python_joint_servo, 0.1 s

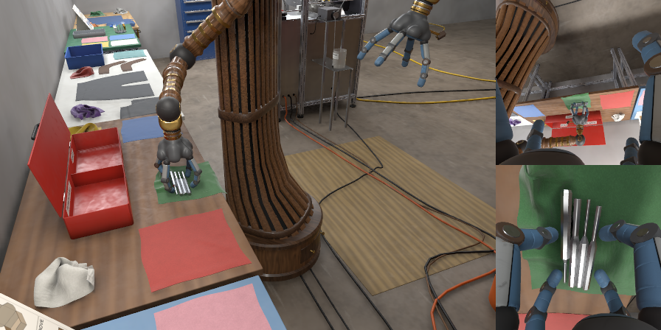R joints -7 -52 69 107 47 -85 -62, -51 -682 871, 0 0 -100, 99 10 0, 88, tips 0 -54 179, 56 -1 179, 0 54 179, -54 0 179. L joints -1 84 -82 79 101 -89 -111, 561 -263 1241, -29 -18 -94, 94 -22 -25, 195, tips 0 110 179, 146 0 157, 0 -110 179, -146 0 157. Torso joints 532. Base. Camera 726 -1552 1599, -42 75 -51, 88 47 -3
right.servo_j([-0.124, -0.900, 1.202, 1.867, 0.827, -1.478, -1.087])
right.gripper.move(0.088)
right.move_thumb(0.000, -0.054, 0.179)
right.move_index(0.056, -0.001, 0.179)
right.move_middle(0.000, 0.054, 0.179)
right.move_ring(-0.054, 0.000, 0.179)
left.servo_j([-0.024, 1.459, -1.428, 1.378, 1.755, -1.550, -1.939])
left.gripper.move(0.195)
left.move_thumb(0.000, 0.110, 0.179)
left.move_index(0.146, 0.000, 0.157)
left.move_middle(0.000, -0.110, 0.179)
left.move_ring(-0.146, 0.000, 0.157)
torso.move(0.532)
base.move(0.000, 0.000, 0.000)

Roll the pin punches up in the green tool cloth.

right.gripper.move(0.095)
right.move_thumb(0.000, -0.057, 0.179)
right.move_index(0.057, 0.000, 0.179)
right.move_middle(0.000, 0.057, 0.179)
right.move_ring(-0.057, 0.000, 0.179)
left.move_index(0.146, 0.000, 0.158)
